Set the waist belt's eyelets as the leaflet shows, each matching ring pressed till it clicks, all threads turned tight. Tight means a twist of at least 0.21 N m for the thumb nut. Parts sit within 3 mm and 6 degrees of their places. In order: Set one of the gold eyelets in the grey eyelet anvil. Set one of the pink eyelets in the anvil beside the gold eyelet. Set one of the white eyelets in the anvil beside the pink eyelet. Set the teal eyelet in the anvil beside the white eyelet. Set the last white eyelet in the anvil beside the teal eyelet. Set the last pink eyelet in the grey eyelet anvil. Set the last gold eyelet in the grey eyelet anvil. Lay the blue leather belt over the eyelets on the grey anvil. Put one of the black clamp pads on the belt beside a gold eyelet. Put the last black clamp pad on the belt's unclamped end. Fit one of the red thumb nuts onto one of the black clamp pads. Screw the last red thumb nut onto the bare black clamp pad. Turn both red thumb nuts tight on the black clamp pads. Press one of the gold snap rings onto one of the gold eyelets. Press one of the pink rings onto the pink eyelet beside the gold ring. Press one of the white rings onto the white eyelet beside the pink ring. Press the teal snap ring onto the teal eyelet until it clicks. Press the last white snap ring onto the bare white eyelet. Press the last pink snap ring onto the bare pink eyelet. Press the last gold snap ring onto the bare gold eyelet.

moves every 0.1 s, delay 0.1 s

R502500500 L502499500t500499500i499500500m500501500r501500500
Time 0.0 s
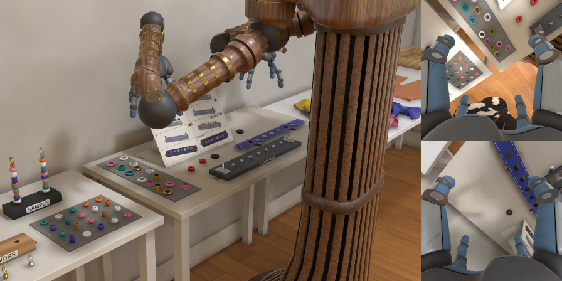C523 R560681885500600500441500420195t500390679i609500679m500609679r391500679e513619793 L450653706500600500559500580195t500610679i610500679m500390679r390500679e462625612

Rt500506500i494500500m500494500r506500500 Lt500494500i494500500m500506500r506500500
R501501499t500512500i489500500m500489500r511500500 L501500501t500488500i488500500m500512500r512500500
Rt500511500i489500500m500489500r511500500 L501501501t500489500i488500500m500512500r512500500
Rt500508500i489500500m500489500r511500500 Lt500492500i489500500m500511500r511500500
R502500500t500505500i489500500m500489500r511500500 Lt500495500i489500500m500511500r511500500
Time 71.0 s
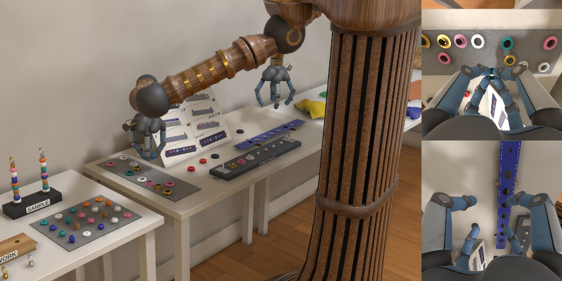C523 R575702868500600500503500400096t500442679i558500678m500558678r442500678e654563871 L442716741499600501400499497016t500518678i519501680m500482679r481500680e457627639

L554501505
L553501510
L551500514
L551500518
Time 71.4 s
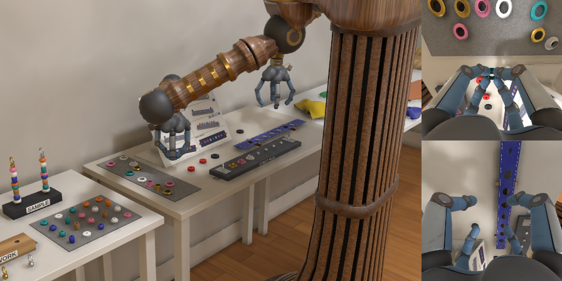C523 R575702868500600500503500400096t500442679i558500678m500558678r442500678e654563871 L465716744499600501400499496016t500518678i519501680m500482679r481500680e459633639

L550500519
L550500519
L550499520
L550499520
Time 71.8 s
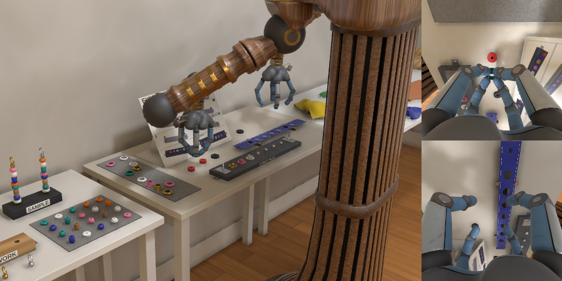C523 R575702868500600500503500400096t500442679i558500678m500558678r442500678e654563871 L488716753499600500400499497016t500518678i519501680m500482679r481500680e460639650

L549500519500500499500
L549500519
L549499519
L549500519
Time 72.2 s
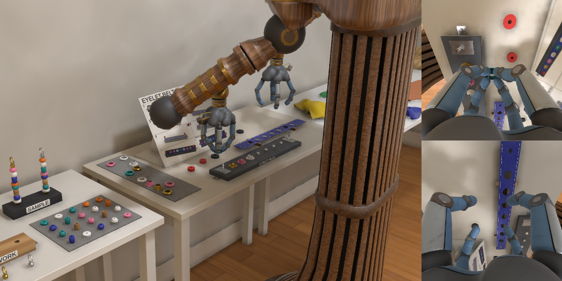C523 R575702868500600500503500400096t500442679i558500678m500558678r442500678e654563871 L510716762500600500400500496016t500518678i519501680m500482679r481500680e464647666

L549500518
L549500518
L548500519
L545501517
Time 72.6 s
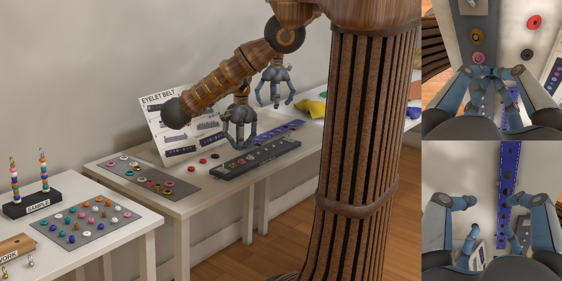C523 R575702868500600500503500400096t500442679i558500678m500558678r442500678e654563871 L532717771500600500400500496016t500518678i519501680m500482679r481500680e471654684

L540502515
L531505511
L523508508
L513509503
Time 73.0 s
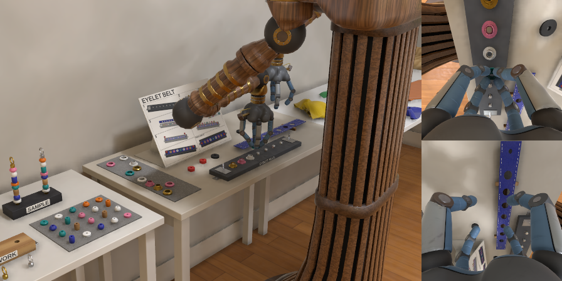C523 R575702868500600500503500400096t500442679i558500678m500558678r442500678e654563871 L548718777500600499400500496016t500518678i519501680m500482679r481500680e479659699

L504509500
L500506499
hold
hold
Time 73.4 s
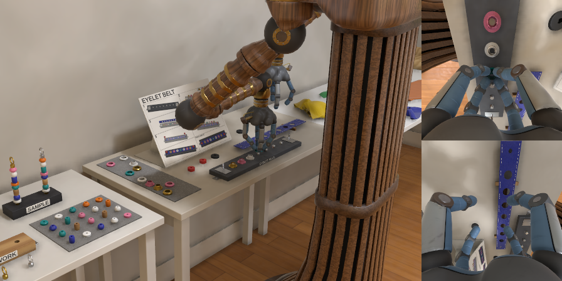C523 R575702868500600500503500400096t500442679i558500678m500558678r442500678e654563871 L550722778500600500400500496016t500518678i519501680m500482679r481500680e482660700

hold
hold
L499503498
L499506498
L500507498
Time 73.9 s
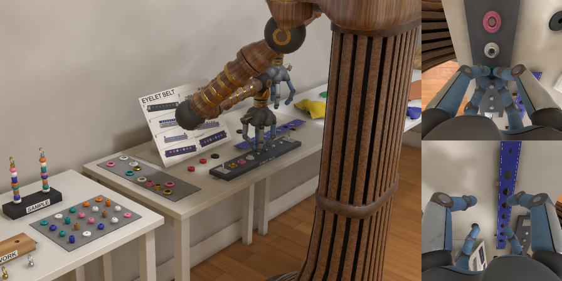C523 R575702868500600500503500400096t500442679i558500678m500558678r442500678e654563871 L550723778500600500400500496016t500518678i519501680m500482679r481500680e482660700

L500507498
L500506498
L500505499
L500504499
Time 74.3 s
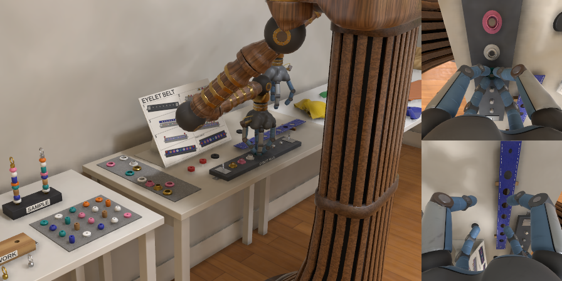C523 R575702868500600500503500400096t500442679i558500678m500558678r442500678e654563871 L550726778500600500400500497016t500518678i519501680m500482679r481500680e482661699

L500503499
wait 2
Lt500496498i491499496m500507496r509500496
Lt500501499i497499497m500502498r503500497
Lt500505500i504499499m500496499r497500499
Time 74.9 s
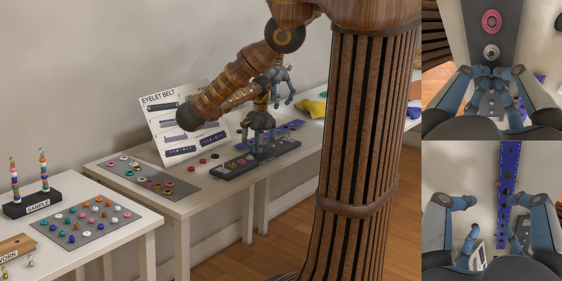C523 R575702868500600500503500400096t500442679i558500678m500558678r442500678e654563871 L550727778500600500400500497016t500518678i519501680m500482679r481500680e482661698

L500499499t500506500i506499499m500494500r495500499
L500486498t500506501i506499500m500493501r494500500
L498472496t500503501m500496501
L487468488500501500500r498500500
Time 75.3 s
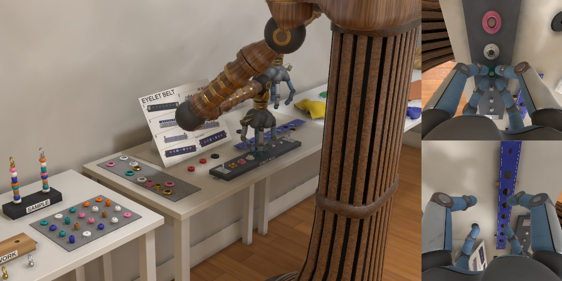C523 R575702868500600500503500400096t500442679i558500678m500558678r442500678e654563871 L549723778500600500400500496029t500525679i524500678m500476679r476500678e482661699

L474471480
L464480473501501499500i500500501
L460488470
L459493469500501499500i499500500
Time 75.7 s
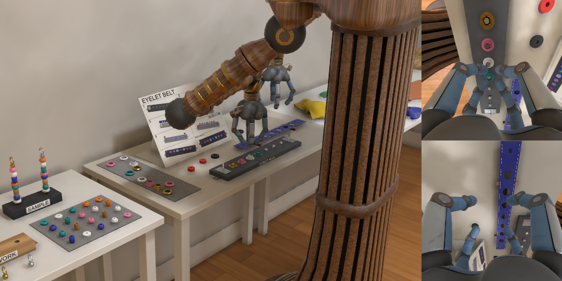C523 R575702868500600500503500400096t500442679i558500678m500558678r442500678e654563871 L537712769501600502400501498030t500525679i526500679m500475679r475500678e474656689

L459496470
L459497470500501500500
L459497469500501500500
L459497469500501499500
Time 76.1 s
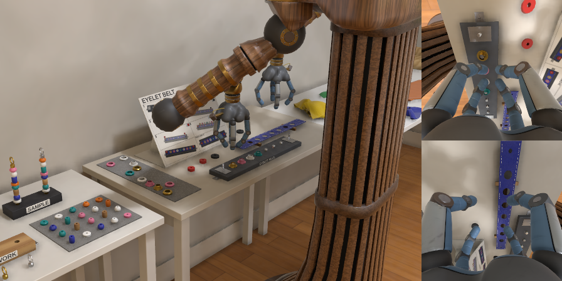C523 R575702868500600500503500400096t500442679i558500678m500558678r442500678e654563871 L519710756502600503400502500030t500525679i525500679m500475679r475500678e465649667

L460497469
L459497470500501500500
L459497470
L459497469500501499500
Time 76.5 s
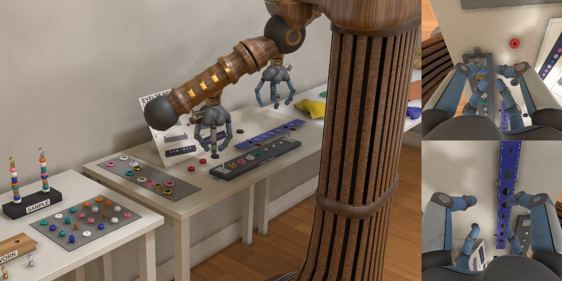C523 R575702868500600500503500400096t500442679i558500678m500558678r442500678e654563871 L500709743503600503400503501030t500525679i525500679m500475679r475500678e462640646

L459497469
L459496470501500500500
L459496471501501500500
L458497473
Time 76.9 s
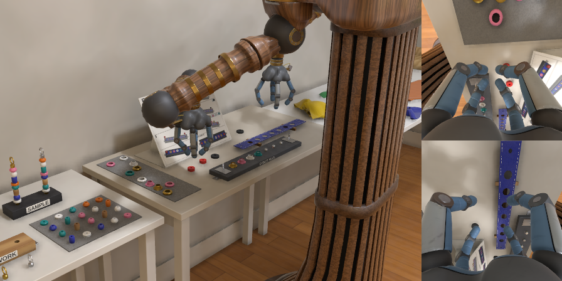C523 R575702868500600500503500400096t500442679i558500678m500558678r442500678e654563871 L482708730504600504400504502030t500525679i525500679m500475679r475500678e463630626

L456499478500501500500
L453500487501501499500
L452501498
L454503511
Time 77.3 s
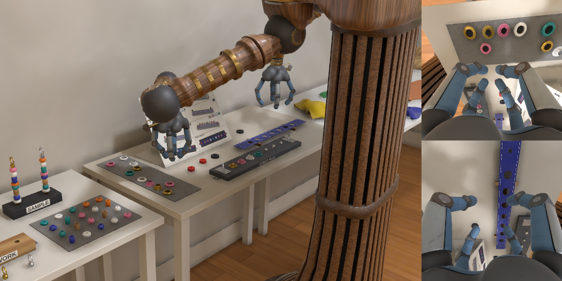C523 R575702868500600500503500400096t500442679i558500678m500558678r442500678e654563871 L461707722506600505400506504030t500525679i525500679m500475679r475500678e464623616

L458504522501501500500
L463505530
L466506535
L469506538501501500500
